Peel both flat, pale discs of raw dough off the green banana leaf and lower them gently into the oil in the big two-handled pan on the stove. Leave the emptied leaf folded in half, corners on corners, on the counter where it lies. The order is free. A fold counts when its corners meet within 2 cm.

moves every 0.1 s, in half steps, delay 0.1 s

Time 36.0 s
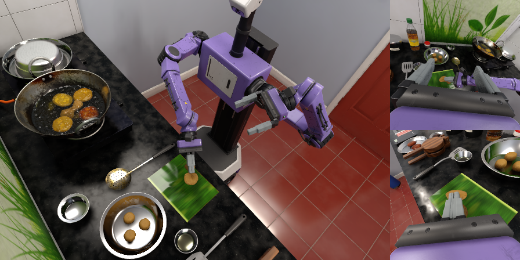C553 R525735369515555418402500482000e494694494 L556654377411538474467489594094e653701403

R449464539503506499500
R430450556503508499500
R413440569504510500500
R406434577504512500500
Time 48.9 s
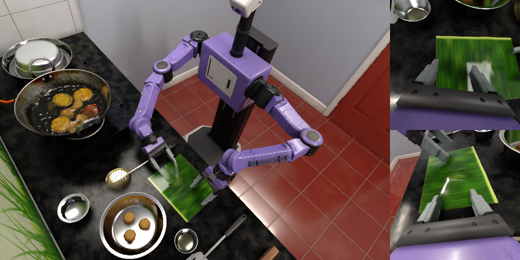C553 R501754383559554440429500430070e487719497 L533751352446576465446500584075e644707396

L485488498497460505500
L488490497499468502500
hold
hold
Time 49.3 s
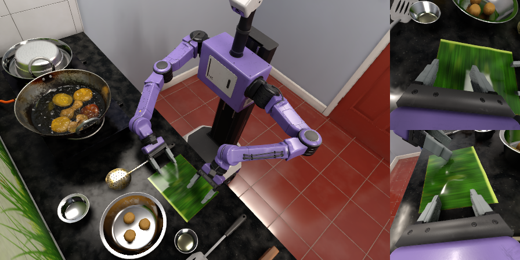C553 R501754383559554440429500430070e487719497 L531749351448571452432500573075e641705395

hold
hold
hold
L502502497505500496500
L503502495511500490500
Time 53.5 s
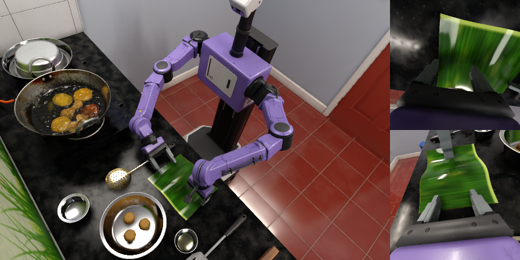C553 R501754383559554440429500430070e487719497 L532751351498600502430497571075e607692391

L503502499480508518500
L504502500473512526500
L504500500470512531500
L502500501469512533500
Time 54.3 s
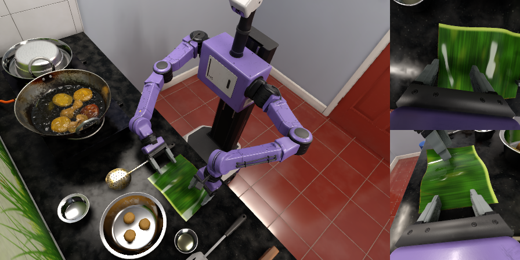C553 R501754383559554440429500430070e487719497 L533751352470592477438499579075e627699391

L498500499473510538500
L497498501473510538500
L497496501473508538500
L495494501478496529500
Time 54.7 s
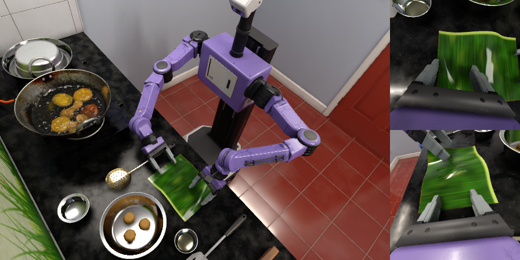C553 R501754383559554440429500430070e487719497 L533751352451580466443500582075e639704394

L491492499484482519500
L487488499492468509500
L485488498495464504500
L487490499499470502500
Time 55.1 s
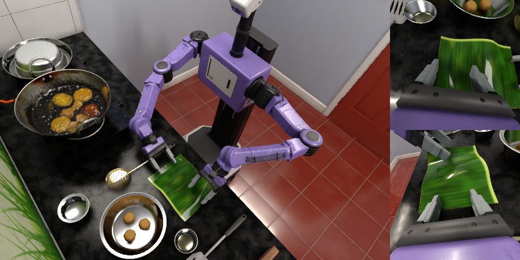C553 R501754383559554440429500430070e487719497 L532750352445571456437500578075e643707396

hold
hold
hold
hold
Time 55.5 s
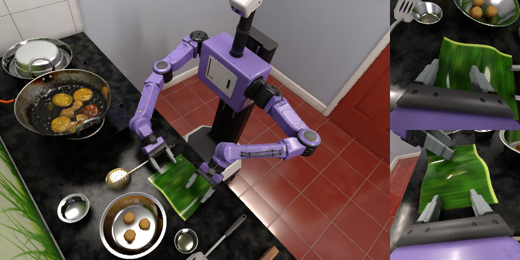C553 R501754383559554440429500430070e487719497 L530749352451571449428500569075e640705395

hold
L493486508500504500500
L486472515500508500500
L475458527
L469452533500504500497
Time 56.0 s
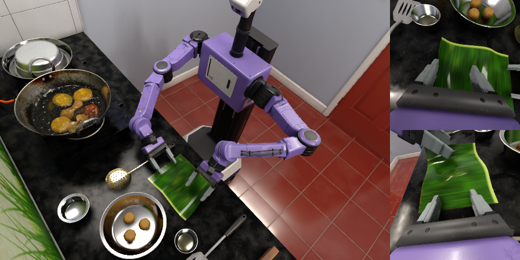C553 R501754383559554440429500430070e486719497 L529746353450571450429500571075e640705395

L460450539500502500500
L458452543
L455456545
L452460546500500500494
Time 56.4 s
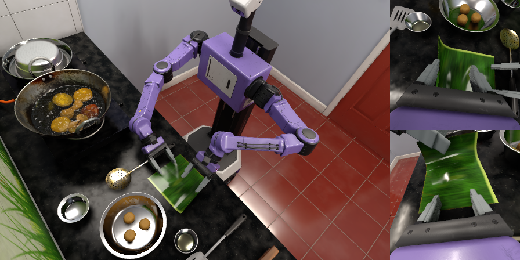C553 R501754383559554440429500430070e487719497 L523738359449570450430500571072e636702394

L451466548
L450470549500500500496
L449478551
L446488552500500500495
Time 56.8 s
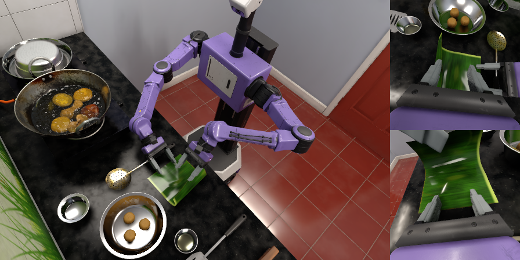C553 R501754383559554440429500430070e487719497 L516733367449570450430500571062e629697392

L445500553
L445510553500500500496
L449524551e443494494
L455534545500500500497
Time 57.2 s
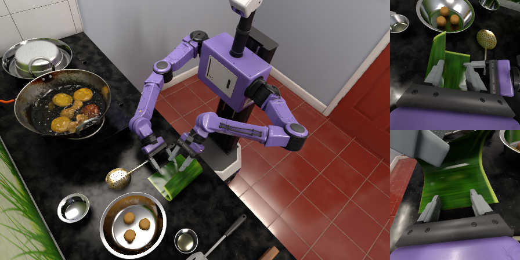C553 R501754383559554440429500430070e487719497 L507732376450570450430500571053e619693391

L461542538
L470544527503502499500
L481534517509502501500
L489520507520502502496
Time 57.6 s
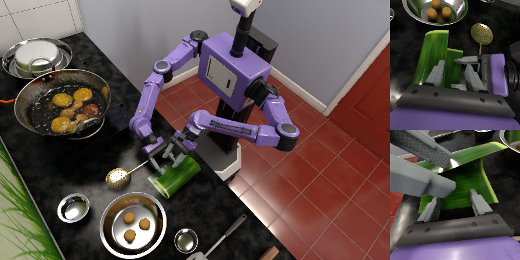C553 R501754383559554440429500430070e487719497 L502738381450571450430500571050e611693391

L496508502531502502500
R499504502 L499502497540502503486
R496498502 L502500492546504504500
R491492507 L506502490549506504482
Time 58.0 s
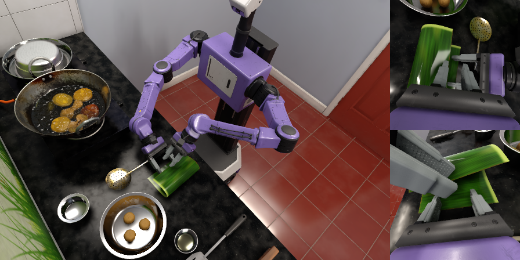C553 R501754383559554440429500430070e487719497 L501740382449576461430490571032e612695390

R479486520500500500497 L510504487549508504500
R467482536 L511506486549510504486
R457470544500502500505 L511508486548510505500
R459454545500502500510 L509510489547512507500
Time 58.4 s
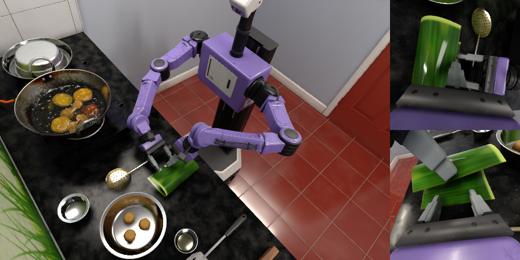C553 R497752386559554440429500430068e483718500 L502741380446583487434468568000e615698390

R472436532500504500500 L504508493544512508500
R486426520500504500500 L502506497542514508500
R495428509500504500500 L500504500534512506500
R500440504500504500500 L497502501527510505500
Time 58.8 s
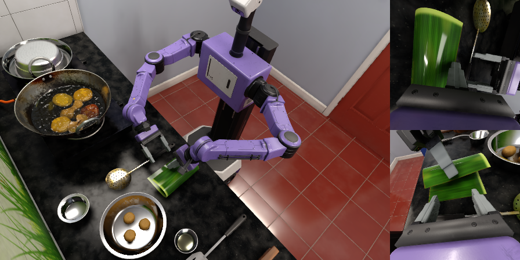C553 R493744391557554439427500431078e475715507 L503742379444582508439452563000e616702389

R499462502 L496502502518506501500
R500480500500502500503
R500492500 L499500502504502500500
hold
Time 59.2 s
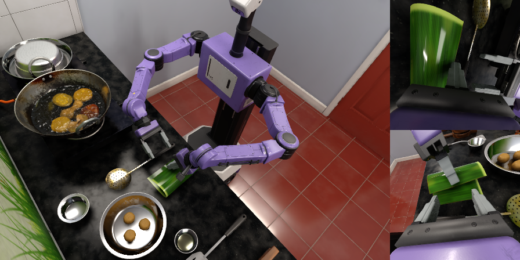C553 R493737391556555438426500433081e474711508 L502743379443579521442443559000e615704389

hold
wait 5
L501500503
hold
hold
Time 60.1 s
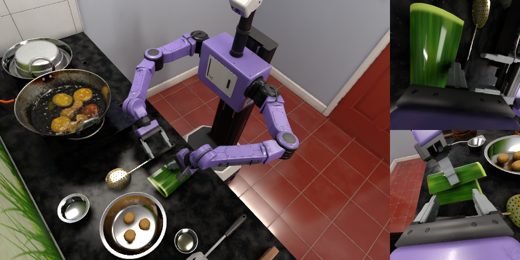C553 R493737391556555438426500433081e474711508 L503743379443579522443442558000e615704389

hold
R513498487499498497500
R526498469496498495500
R543496447492498493500
R555496430491498492500
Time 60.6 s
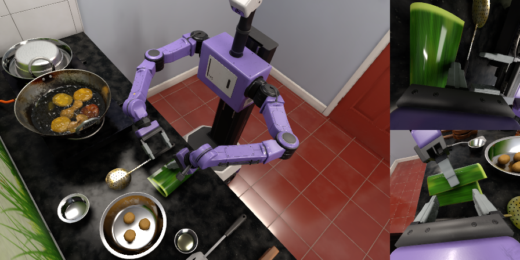C553 R494736389557554438426500432081e476711506 L503743379443579522443443558000e615704389

R559498428492496493500
R557504436494496494500
R545514452496496495500
R530524469
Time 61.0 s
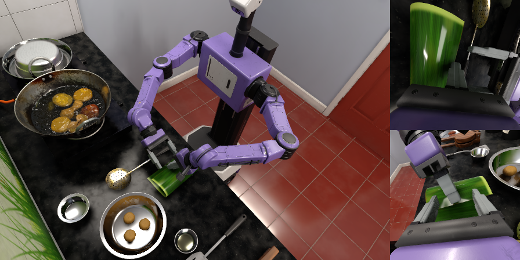C553 R503736379561549437428500431081e488712495 L503743379443579522443443558000e615704389

R514532485
R502538497500502500500 L502496501
R491538511501504503500 L505484496
R482536522504508505500 L511470490499500502510
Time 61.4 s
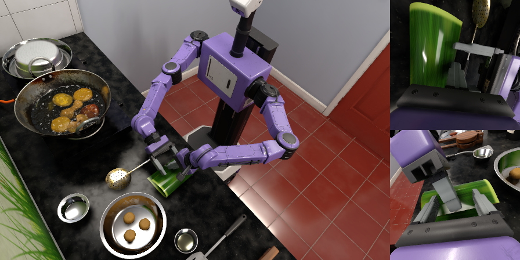C553 R506740375562547437429500430081e498713490 L503743379443579522443443558000e615704389

R479532532506508506500 L514464485496506502507
R480530534506508506500e431504550 L515468486491514507500
R483532532506508506500e445502537 L513478489487526511509
R486532524506506506500 L510486492482536515517
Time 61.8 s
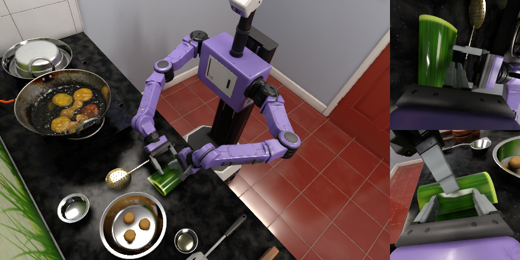C553 R503746379558550436426500433081e487717497 L505738377442579522445443561004e616703389

R491532515507504504500 L507492492481542517500
R496532507 L507496492480544518508
R502530501 L509498493480544518500
R504526498 L509498493480542518508
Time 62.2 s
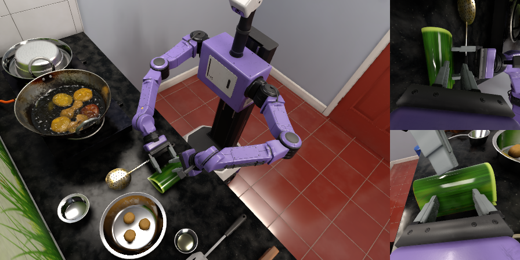C553 R502751382555554436424500435081e482717500 L506736376441576526464446576029e617703389

R504518498 L509496493480542518500
L509498493478544517508
L508498495478544517500
R500502500499500502497 L509498493478544517508
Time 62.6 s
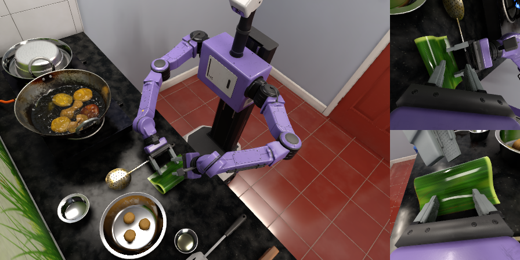C553 R502754381555554436424500435081e483719500 L507736375440573532489453587045e617704389

R500502500500500500509 L509498493480544518500
L509498493480544518509
L509498493480544518500
L509498493480544518508
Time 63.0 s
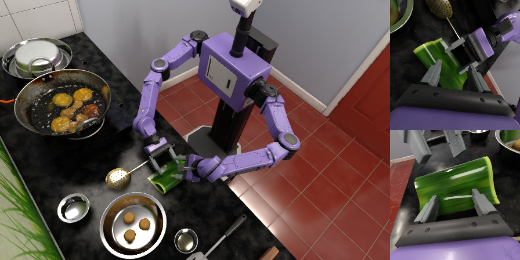C553 R502754381554554436424500435079e483719500 L509736374441572538515463592062e616705389

L509498493480542518500
L509500493480542518508
L509500493477544519500
L511500493478544517508
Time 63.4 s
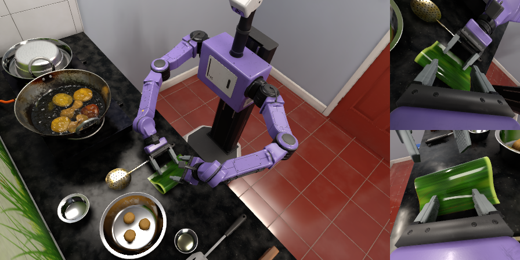C553 R502754381555554436424500435079e483719500 L510735373444570544539477589078e614705389

L511500493478544517500
L511498493480542518504
L509498493484536516500
L505500496486528512500
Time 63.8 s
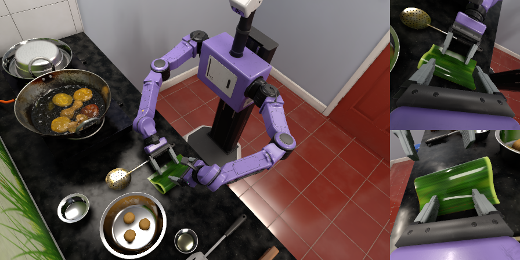C553 R502754381555554436424500435079e483719500 L512735372447571548559490580090e612705389

L502500497491518507500
hold
L501500498
hold
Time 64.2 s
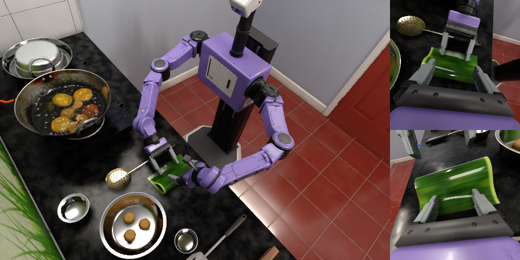C553 R502754381555554436424500435079e483719500 L513735371450571550571500571090e610705389

hold
L500516500
L500532500
L500546500
L500550500
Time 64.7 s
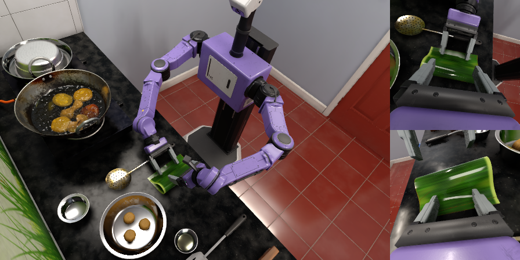C553 R502754381555554436424500435080e483719500 L513737371451571551571500570090e610705389

L500546500
L500540500
R499494502 L500532500
R499486502 L499526502
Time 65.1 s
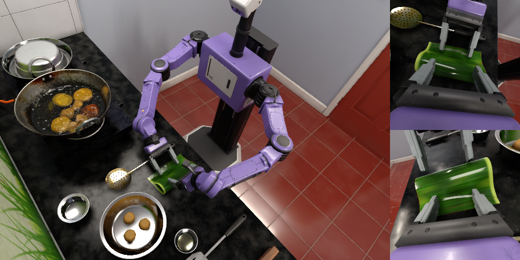C553 R502754381555554436424500435079e483719500 L513744371451571551571500570090e611708389

R497478501502498501500 L497522501
R499476502500496500500 L499520502
R503480499500494500500 L499522502
R504488498500492500500 L500522500
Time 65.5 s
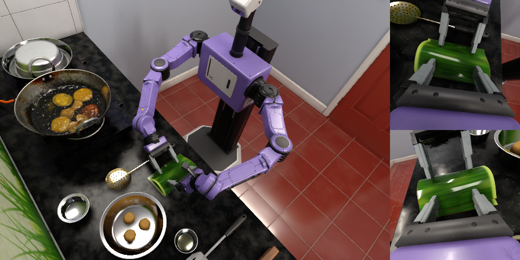C553 R502752382555554436424500435080e483717500 L513748371451571551571500570090e611709388

R505494496 L500516500
R505500496500494500500
R504502498
hold
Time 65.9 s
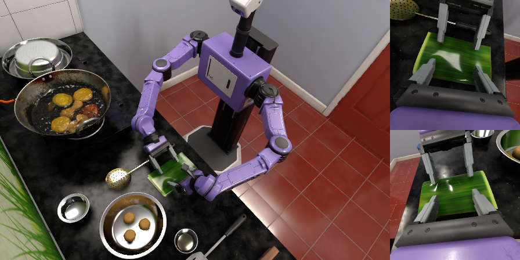C553 R502750381557554439427500432080e485716498 L513751371451571551571500570090e611710388

hold
hold
hold
L500500500500498500500
L501500498500496500500
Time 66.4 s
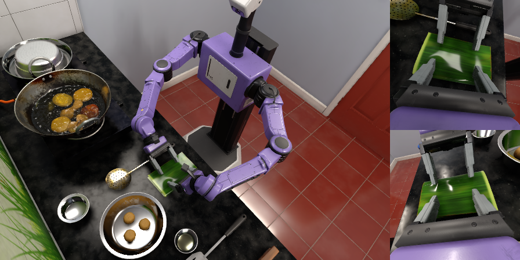C553 R503751381558554439427500431080e486717497 L513751371451571551571500570090e611710388

R500506500 L499500497500494500500
R500512500 L499500497500494500500
R500516500
R500518500
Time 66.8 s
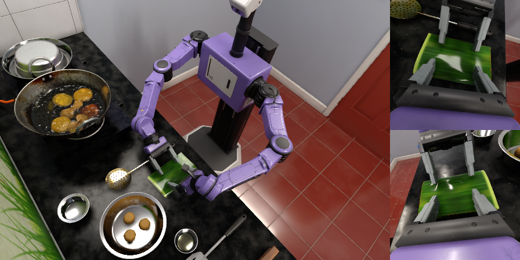C553 R503752381558554439427500431080e487717497 L513751371449571549569500572090e611710388

R499516502 L500500500500498500500
R499514502
R499510502
hold
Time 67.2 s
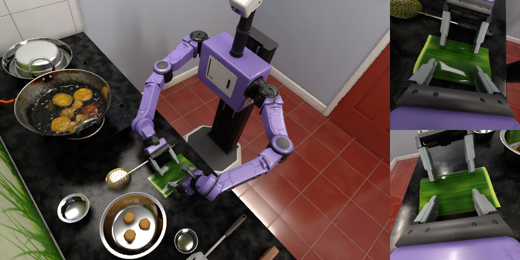C553 R503754381558554439427500431080e487718497 L513751371449571549569500573090e612710388

hold
L503490499500504500500
L507482497500508500500
L512484491500508500500
L514496488
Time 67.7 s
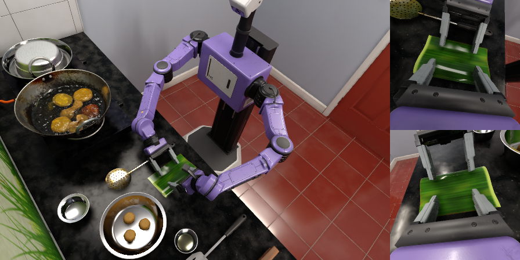C553 R503754381558554439427500431080e487719497 L513750371449571549570500572090e612710388

L512510488
L507518492
L502522497
L501524498
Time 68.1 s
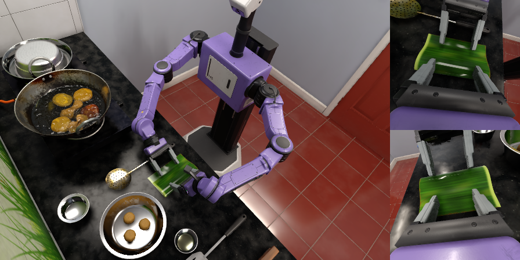C553 R503754381558554439427500431080e487719497 L515750369450571550571500570090e611710388

L500526500
L500524500
L500518500
hold
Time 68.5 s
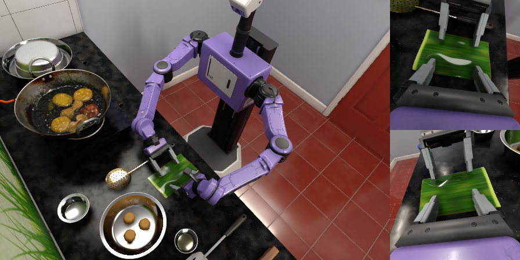C553 R503754381558554439427500431080e487719497 L515754369450571550571500570090e611711388

hold
hold
L498494499
L500482500
L502468501
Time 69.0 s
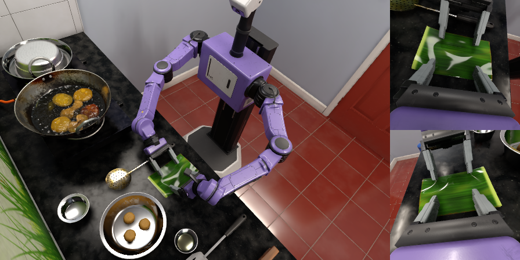C553 R503754381558554439427500431080e487719497 L515755369450571550571500570090e611711388

R498502499 L506456501
R498492499 L517442503
R500480500 L527426505
R500464504 L535414507
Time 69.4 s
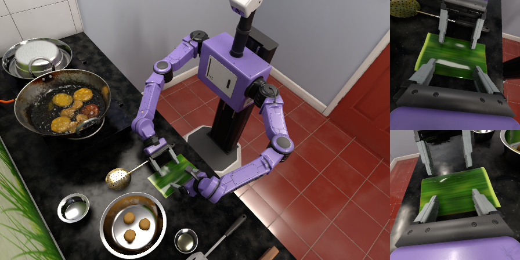C553 R503754381558554439427500431080e487719497 L516749369450571550571500570090e613709388

R499452513500500500505 L539408509
R493438531 L536418510
R489426547500500500504 L528436507
R483414560 L517462503500502500500
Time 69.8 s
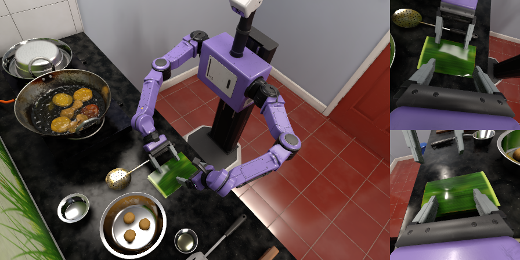C553 R503748382558554439427500431085e484715499 L522735370450571550571500570090e618705389

R485410565 L508480502
R487422557
R491438543
R496462526 L500500500
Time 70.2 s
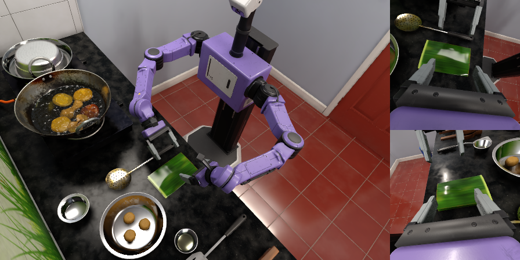C553 R500734392557554439427500432089e473709509 L524730370451571550572500570090e620703389

hold
hold
hold
hold
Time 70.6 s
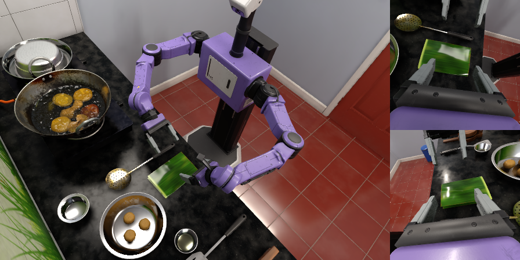C553 R499730395557554439427500432089e471707512 L524730370451571551572500570090e620703389

hold
R502512492
R504526481500500500496
R510548464
